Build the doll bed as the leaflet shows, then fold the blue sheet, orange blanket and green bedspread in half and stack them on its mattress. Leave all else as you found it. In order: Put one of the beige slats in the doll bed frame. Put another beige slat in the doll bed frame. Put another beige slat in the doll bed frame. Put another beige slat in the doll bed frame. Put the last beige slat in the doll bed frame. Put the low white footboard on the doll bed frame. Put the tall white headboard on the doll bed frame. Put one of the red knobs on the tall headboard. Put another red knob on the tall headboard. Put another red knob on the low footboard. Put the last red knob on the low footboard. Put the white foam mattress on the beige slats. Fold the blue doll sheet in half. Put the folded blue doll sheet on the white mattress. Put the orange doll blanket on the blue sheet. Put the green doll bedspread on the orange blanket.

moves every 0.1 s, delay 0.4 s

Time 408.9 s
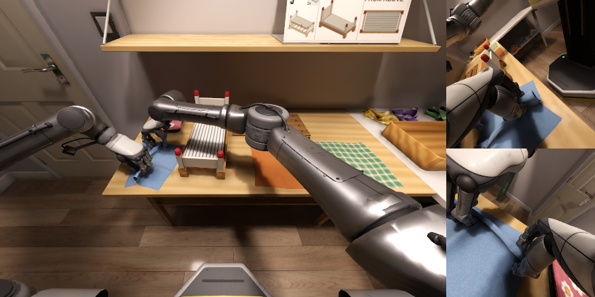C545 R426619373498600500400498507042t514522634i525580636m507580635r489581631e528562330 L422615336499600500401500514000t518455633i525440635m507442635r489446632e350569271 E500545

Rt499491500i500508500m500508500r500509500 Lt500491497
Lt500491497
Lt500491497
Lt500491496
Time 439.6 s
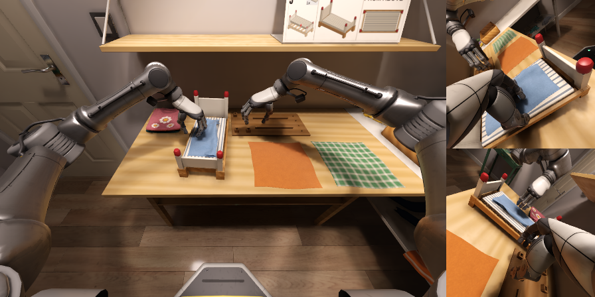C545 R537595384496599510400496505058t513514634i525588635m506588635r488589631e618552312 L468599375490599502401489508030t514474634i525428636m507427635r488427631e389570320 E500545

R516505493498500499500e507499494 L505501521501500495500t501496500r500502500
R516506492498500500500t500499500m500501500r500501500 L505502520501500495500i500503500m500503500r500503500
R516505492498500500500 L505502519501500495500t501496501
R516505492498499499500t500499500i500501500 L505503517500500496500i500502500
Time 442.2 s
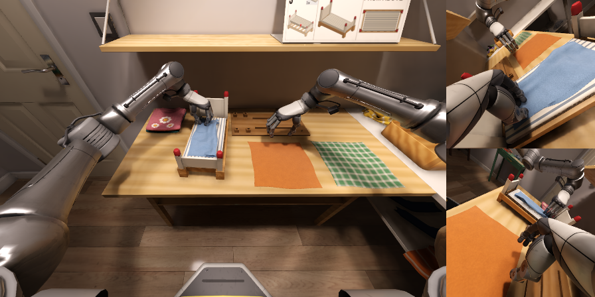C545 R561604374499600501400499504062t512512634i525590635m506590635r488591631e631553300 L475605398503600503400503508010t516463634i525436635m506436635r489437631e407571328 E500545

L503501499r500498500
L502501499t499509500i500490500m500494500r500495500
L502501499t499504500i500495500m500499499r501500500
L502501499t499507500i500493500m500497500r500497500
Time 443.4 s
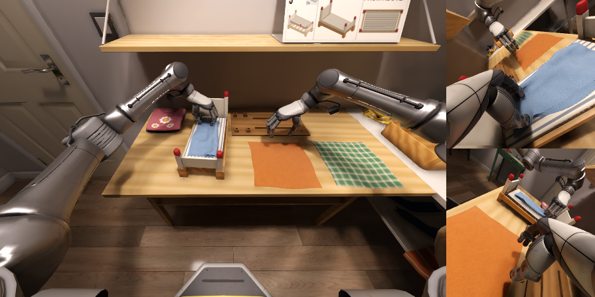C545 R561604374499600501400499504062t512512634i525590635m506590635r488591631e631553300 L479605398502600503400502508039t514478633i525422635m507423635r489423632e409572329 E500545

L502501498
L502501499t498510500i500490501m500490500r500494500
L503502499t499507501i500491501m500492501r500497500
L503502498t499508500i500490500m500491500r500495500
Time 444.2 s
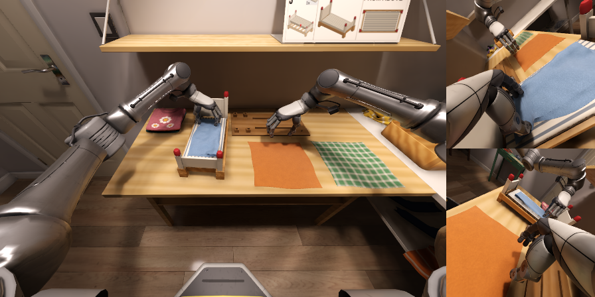C545 R561604374499600501400499504062t512512634i525590635m506590635r488591631e631553300 L481605398502600503400502508066t512492634i525410635m507410635r489412632e410572329 E500545

L502501499t499508499i500494500m499489500r500495500
L503501498t499508499i500501500m499487500r500495500
L503501498t499504500i500504501m500489500r500495500
L502501498t500499501i500503501m500492500r500496500
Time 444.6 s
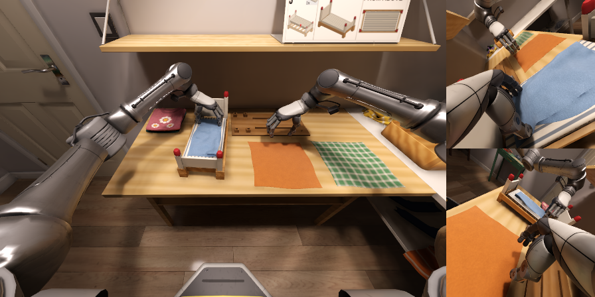C545 R561604374499600501400499504062t512512634i525590635m506590635r488591631e631553300 L483605398502600503400502508080t511498633i525398635m507404635r489405632e411572329 E500545

L502500499t500499501i500498501m500493500r500495500
L502501499
L502501499i500497500m500501500
Lt500497501i500499500m501501501r500500499
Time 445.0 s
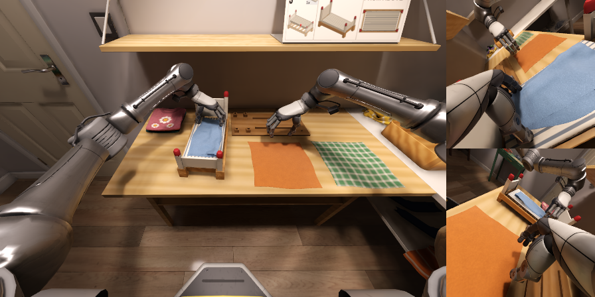C545 R561604373499600501400499504062t512512634i525590635m506590635r488591631e631553300 L484606397503600503400502508094t510505633i525398635m506392635r489398632e412572329 E500545

Lt500491501i500503500m501504501r500502500
Lt501485502i500506501m500504501
Lt501483501i500508501m500505500
Lt500485501m500504500r500502500
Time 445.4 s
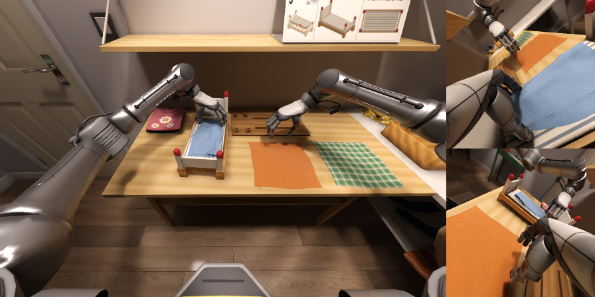C545 R561604374499600501400499504062t512512634i525590635m506590635r488591631e631553300 L485606397503600503400502508096t510505633i525396636m506389635r489395631e412572330 E500545

Lt500491500m500503500r500502500
R499499499 Lt499497499i500503499m500503500r500504500
Lt499501499i500502499m500501500
Lt499502499m500502500r500504500
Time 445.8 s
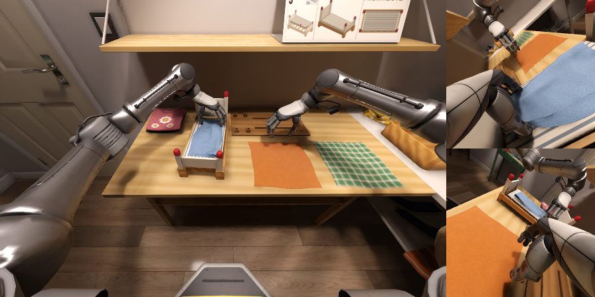C545 R561604374499600501400499504062t512512634i525590635m506590635r488591631e631553300 L485606397502600503400502508077t512491635i525401637m507393635r489397632e412572330 E500545

Lt499501500i500503500m500503500r500505500
hold
L499499499t499504500i500499500m500502500r500499500
L499498499t499505500m500503500
L500495498t498510500i500493500m500500499r500492500
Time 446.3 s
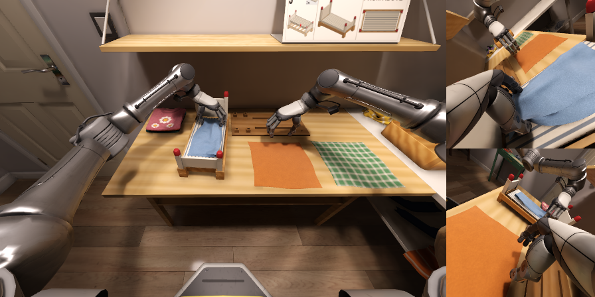C545 R561604373499600501400499504062t512512634i525590635m506590635r488591631e631553300 L485606397502600503400502508074t512490634i525403636m507396635r489402632e412572330 E500545

L500492498t499506500i500497500m500502500r500496500
L500491498t499506499i500495500m500498500r500495500
L499492498t500503499i500497499m500498500r500497500
L498491495501500500500t499506499i500493499m500494500r500494500
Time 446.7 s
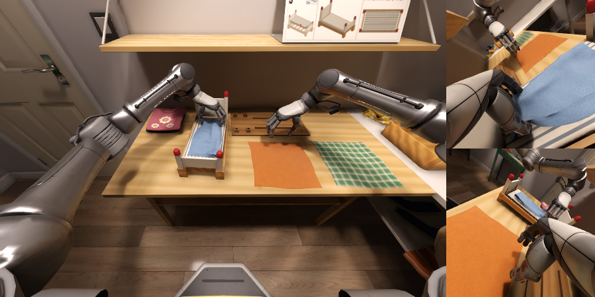C545 R561604373499600501400499504062t512512634i525590635m506590635r488591631e631553300 L485605397502600502400502508077t511494634i525403636m506398635r489402632e412572330 E500545

L497488491502500499500t500502500i500498500m500498500r500498500
L496486487502500499500
L495485484502500499500t501497500i500504500m500503500
L495485483502500499500t500495500i500503500m500501500r500503500
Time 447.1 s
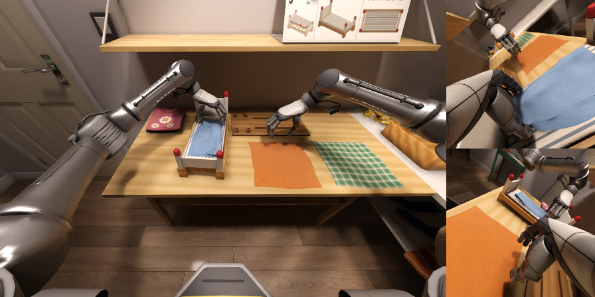C545 R561604373499600501400499504062t512512634i525590635m506590635r488591631e631553300 L485602397503600503400502508088t510501634i525397635m507397635r489396632e411570330 E500545

L495485484502500499500t500491501i500505501m500502500r500504500
L496488487t500498500i500501500m500503500r500502500
L497491490500500500500r500501500
L498495495500500500500
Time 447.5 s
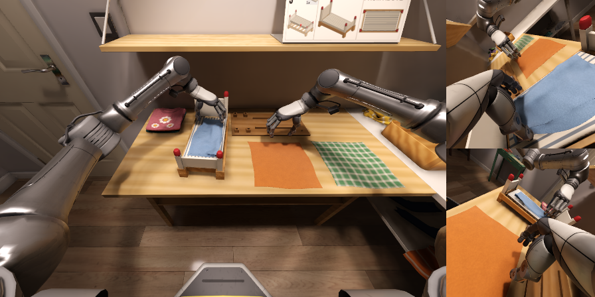C545 R561604373499600501400499504062t512512634i525590635m506590635r488591631e631553300 L484596391504600506400503508089t510502634i525397635m507396635r489395632e405571327 E500545

hold
Lt500501500
hold
L499499498t500499500i500502500m500501500r500502500
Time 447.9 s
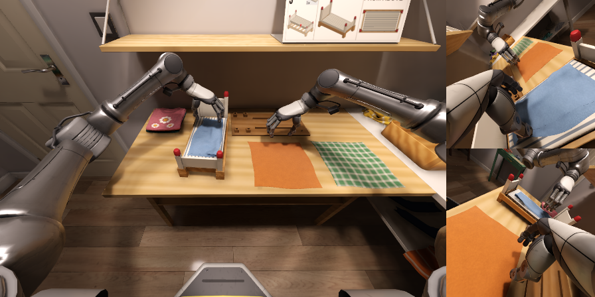C545 R561604373499600501400499504062t512512634i525590635m506590635r488591631e631553300 L482592387504600508400503508083t511498634i525399635m506399635r489398632e401570326 E500545

L497500496500500501500
L494501494500500503500t500497500i500503500m500502500r500501500
L492503491499500505500t500497500m500501500r500503500
L490504489499500506500t500492500i500505500m500503500r500506500
L488504487499500506500t501497500i500504500m500503500r500502500
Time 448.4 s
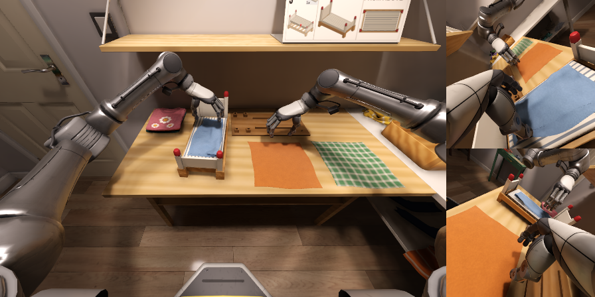C545 R561604373499600501400499504062t512512634i525590635m506590635r488591631e631553300 L482592386504600508400503508083t511499634i525400635m506399635r489399632e401570326 E500545

L487504486498500507500t501495500i500506500m500505500r500504500
L488504486498500507500m500505500r500504500
L489504487498500507500t501495500i500505500m500505500
L490505487498500506500i500504500m500505500r500504500
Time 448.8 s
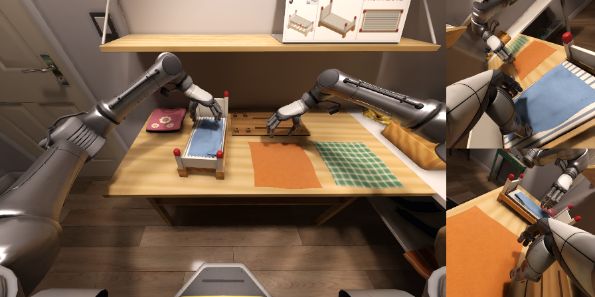C545 R561604373499600501400499504062t512512634i525590635m506590635r488591631e631553300 L478593383496600507400496508074t511493634i525404635m506402635r489403632e398569324 E500545

L492505487499499505500t501495500i500505500m500505500r500505500
L492505487499499505500m500505500r500505500
L492504488499500505500m500501500r500506500
L493504489499500505500t500493500i500504500m500502500
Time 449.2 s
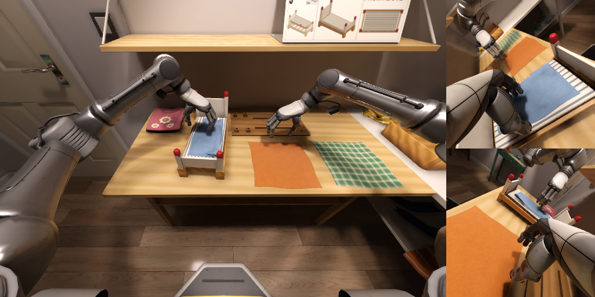C545 R561604373499600501400499504062t512512634i525590635m506590635r488591631e631553300 L473596377486599504401485508065t512489634i525409635m506408635r489407632e395568323 E500545

L495505490499500504500t500498500i500503500m500503500
L496505492499500503500i500501500m500501500r500502500
L497506495t500495500i500504500m500503500r500501500
L498506497t500499500i500501500
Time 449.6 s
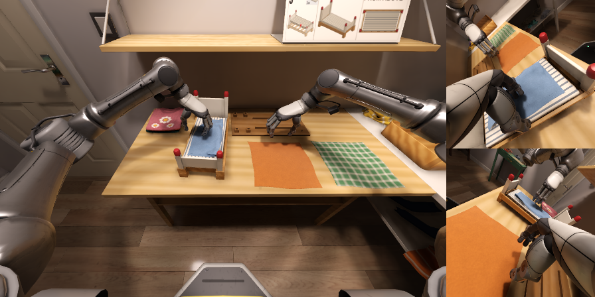C545 R561604373499600501400499504062t512512634i525590635m506590635r488591631e631553300 L469598372478598503403478507056t513485634i525413635m506412635r489413632e392568322 E500545

L498506498t500496500i500503500
L498504499t500502500i500498500
L499503499500500501500
hold
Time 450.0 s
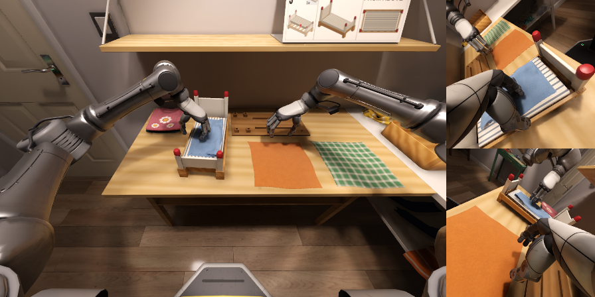C545 R561604373499600501400499504062t512512634i525590635m506590635r488591631e631553300 L468601369475597502404475508049t513481634i525417635m506415635r489416632e391569321 E500545

L500499499500500500500
hold
hold
hold
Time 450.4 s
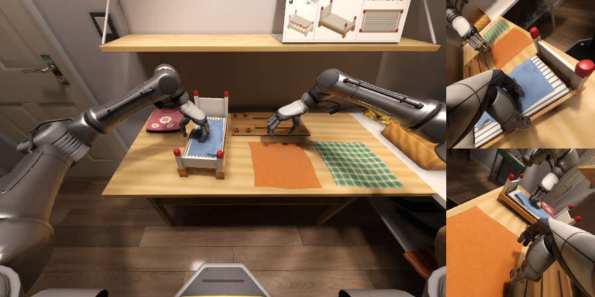C545 R561604373499600501400499504062t512512634i525590635m506590635r488591631e631553300 L467603369474596502404474508049t513481634i525417635m506416635r489416632e391570321 E500545

L500501499
L500502499
hold
L499502499
L499501499
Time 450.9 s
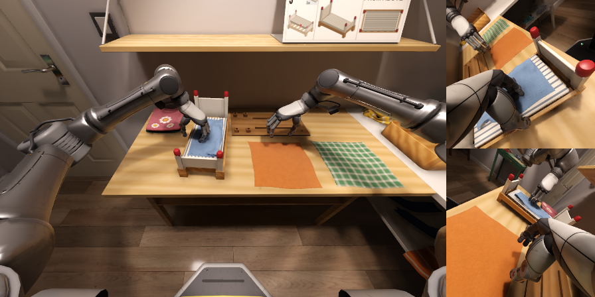C545 R561604373499600501400499504062t512512634i525590635m506590635r488591631e631553300 L468603369474597502404474508049t513482634i525417635m506416635r489416632e391570321 E500545

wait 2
L498501499i501498501
L496501498
L495501497
L494501496
L494501496
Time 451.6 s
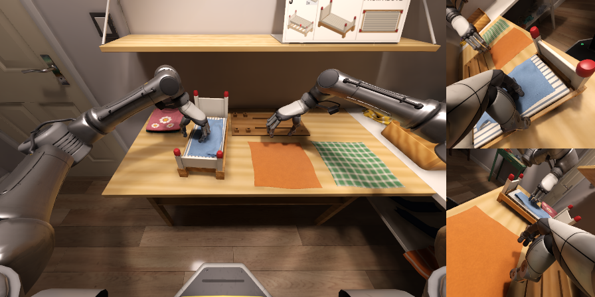C545 R561604374499600501400499504062t512512634i525590635m506590635r488591631e631553300 L468603369475597502404474508049t513482634i525417635m506417635r489416632e391570321 E500545

L494502496
L494501496
L494501497
L494501497
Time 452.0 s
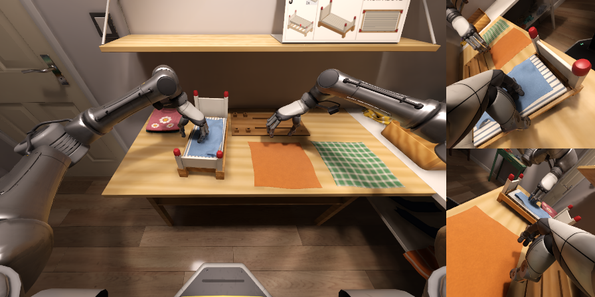C545 R561604374499600501400499504062t512512634i525590635m506590635r488591631e631553300 L466603369475597502404475507050t513482634i525416636m506416635r489416632e389570320 E500545

Li500501500
hold
hold
Li500502500
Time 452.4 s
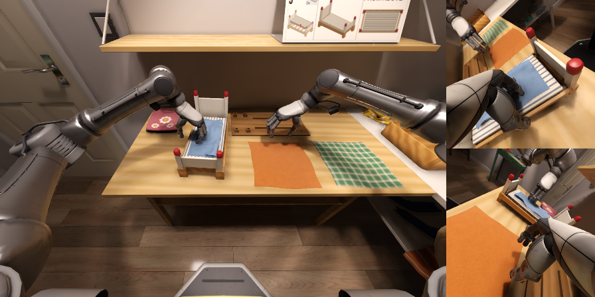C545 R561604374499600501400499504062t512512634i525590635m506590635r488591631e631553300 L464603368475597502404475508050t513482634i525415636m506416635r489416632e387570319 E500545

hold
L498499499
L498497500501500500500
L499494501502501499500i500501499
L500492502502501498500
L500491505503501497500i500499500
L500493510503501497500
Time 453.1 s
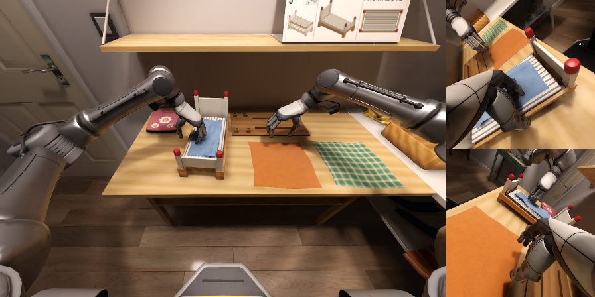C545 R561604374499600501400499504062t512512634i525590635m506590635r488591631e631553300 L464603367474597502404474508049t513482634i525417636m506416635r489416632e387570318 E500545

L501495519504500495500
L503496526506501494500
L503496530507501494500
L503496531507501493500
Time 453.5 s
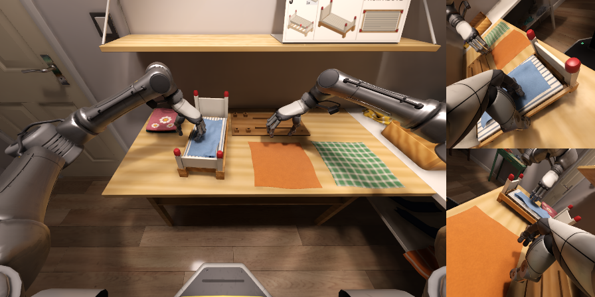C545 R561604374499600501400499504062t512512634i525590635m506590635r488591631e631553300 L464600370478597506403477508049t513482634i525417635m506416635r489416632e387569319 E500545

L503497530507501493500
L503498529506501494500
L503500527505500496500
L502503524504500497500
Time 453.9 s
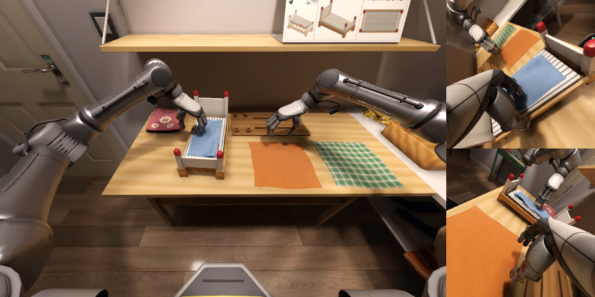C545 R561604373499600501400499504062t512512634i525590635m506590635r488591631e631553300 L466598382487598514401486508049t513482634i525416636m506416635r489416632e391570321 E500545

L503505520503500497500
L502505517503500498500
L502505512
L501506507502500499500
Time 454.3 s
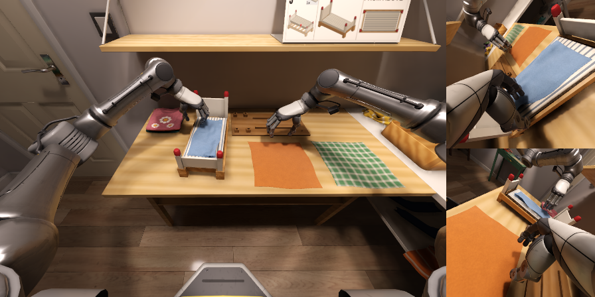C545 R561604373499600501400499504062t512512634i525590635m506590635r488591631e631553300 L467598395495598521401493508049t513482634i525416636m506416635r489416632e396571323 E500545

L500506503
L499506500
L499504499
L500503499
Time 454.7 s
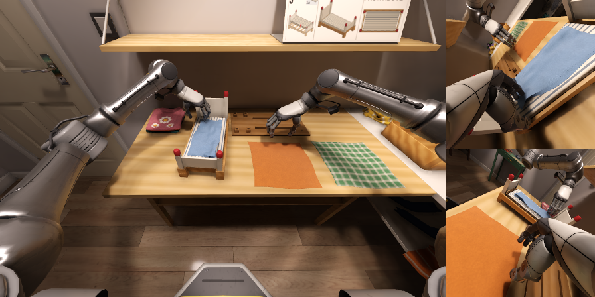C545 R561604373499600501400499504062t512512634i525590635m506590635r488591631e631553300 L469601403497597524400495508049t513482634i525416636m506416635r489416632e400572325 E500545

hold
hold
hold
hold
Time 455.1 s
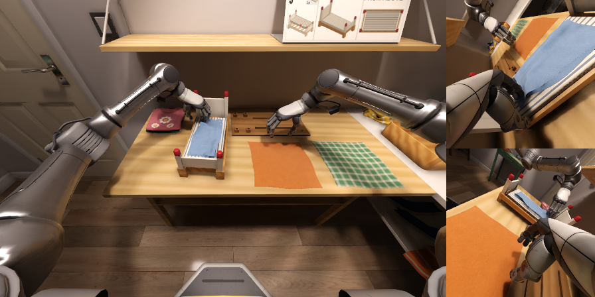C545 R561604373499600501400499504062t512512634i525590635m506590635r488591631e631553300 L469603403498597524400496508049t513482634i525416636m506416635r489416632e400573325 E500545

L499500499
L499501499
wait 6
L501500498
L503500498
L504500499
L505500499
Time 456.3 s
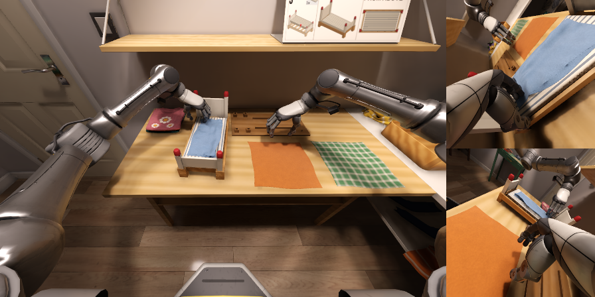C545 R561604373499600501400499504062t512512634i525590635m506590635r488591631e631553300 L469604403498597524400496508049t513482634i525416635m506416635r489416632e400574325 E500545

L505500499i500498500
L504500498i500497500
L504500498
L504499499i501497500
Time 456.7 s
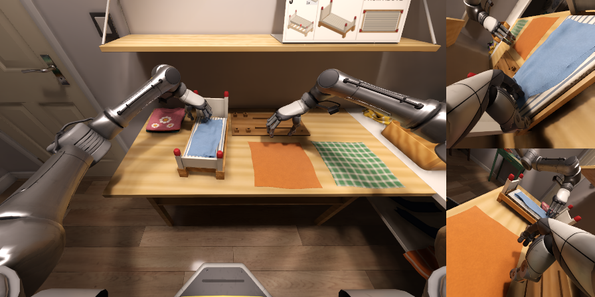C545 R561604373499600501400499504062t512512634i525590635m506590635r488591631e631553300 L471604403498597524400496508048t513482634i525418635m506416635r489416632e401574325 E500545

L505499499
L505500498i501497500
L505500498
L504501498i500498501
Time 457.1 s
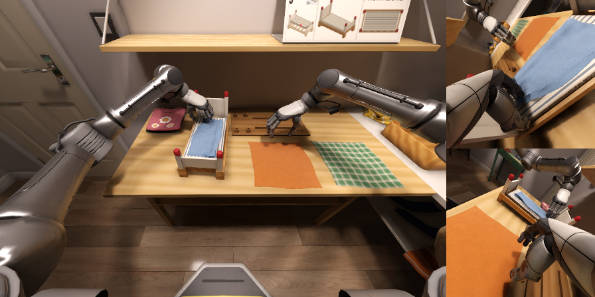C545 R561604373499600501400499504062t512512634i525590635m506590635r488591631e631553300 L473604403498597524400496508049t513482634i525417635m506416635r489416632e402574325 E500545

L503501499
hold
hold
hold
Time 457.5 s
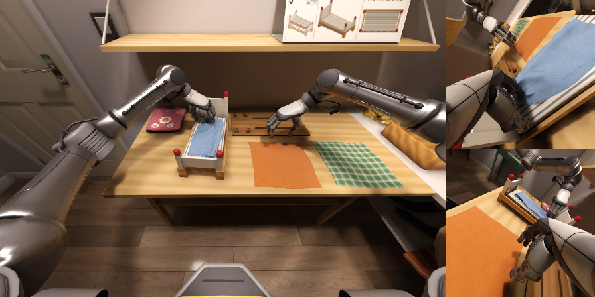C545 R561604373499600501400499504062t512512634i525590635m506590635r488591631e631553300 L475604403498597525400496508049t513482634i525416635m506416635r489416632e403574326 E500545

Li500496500
L500498499
L500495499i500495500
L500491499500500500500i500498500
L499488499i500501500
L495490497i500503500
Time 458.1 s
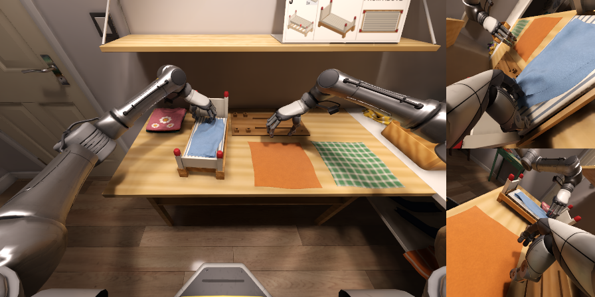C545 R561604374499600501400499504062t512512634i525590635m506590635r488591631e631553300 L475604403498597524400496508049t513482634i525417635m506416635r489416632e404574326 E500545

L490493496
L485496495
L482498494
L484501494
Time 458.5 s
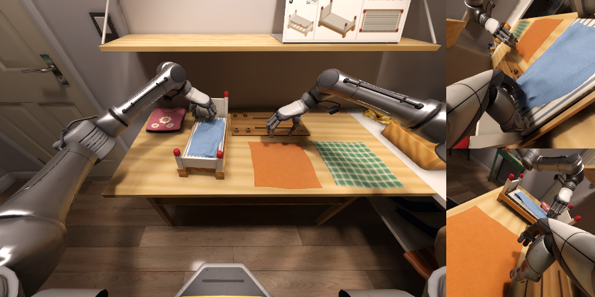C545 R561604373499600501400499504062t512512634i525590635m506590635r488591631e631553300 L475601403498597524400496508050t513482634i525414635m506416635r489416632e403572326 E500545

L488504495
L494506497
L498507498
L500507499
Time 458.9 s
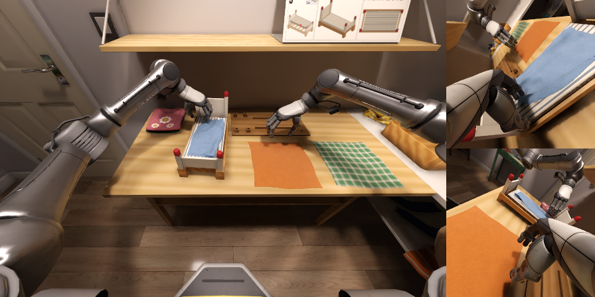C545 R561604373499600501400499504062t512512634i525590635m506590635r488591631e631553300 L469600401498597525400496508049t513482634i525416635m506416635r489416632e398573324 E500545

L500505499
hold
hold
hold
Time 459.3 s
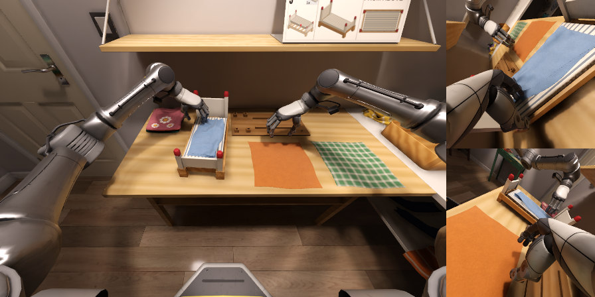C545 R561604373499600501400499504062t512512634i525590635m506590635r488591631e631553300 L467603400498597524400496508049t513482634i525416635m506416635r489416632e397574323 E500545

L499500499
L499501499
L500501499
L500500499
hold
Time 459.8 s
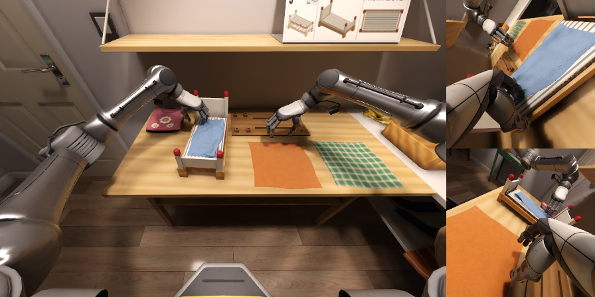C545 R561604373499600501400499504062t512512634i525590635m506590635r488591631e631553300 L467604400498597524400496508049t513482634i525416635m506416635r489416632e397575323 E500545

L499500499
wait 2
L498500499
L497500500
L495500500
L495500501
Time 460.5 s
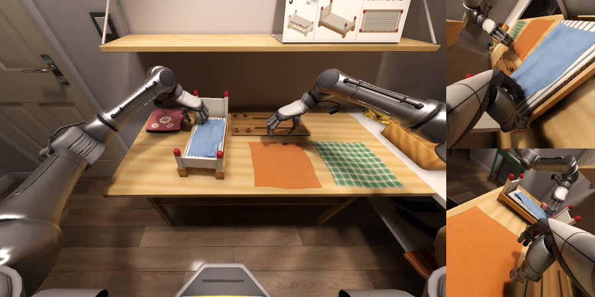C545 R561604373499600501400499504062t512512634i525590635m506590635r488591631e631553300 L467604400498597524400496508049t513482634i525416635m506416635r489416632e397575323 E500545

L495500501i500502500
L495500501
L494500500
L494500500i500503500
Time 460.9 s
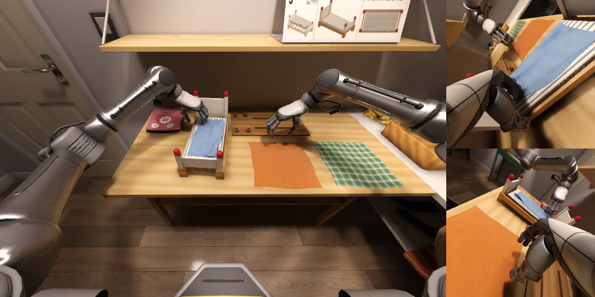C545 R561604373499600501400499504062t512512634i525590635m506590635r488591631e631553300 L465604400498597524400496508050t513482634i525415635m506416635r489416632e396575322 E500545

L495500501
L495500501
L496500500
L497500500
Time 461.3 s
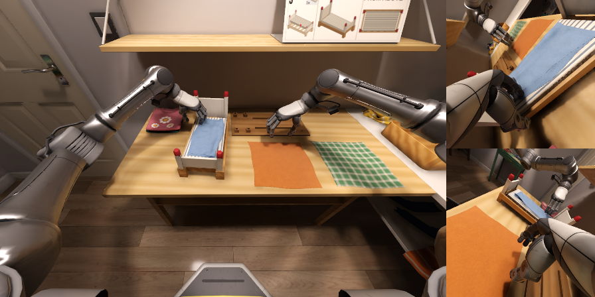C545 R561604373499600501400499504062t512512634i525590635m506590635r488591631e631553300 L464604401499597524400497508050t513482634i525415635m506416635r489416632e395575322 E500545

hold
hold
hold
L499497499
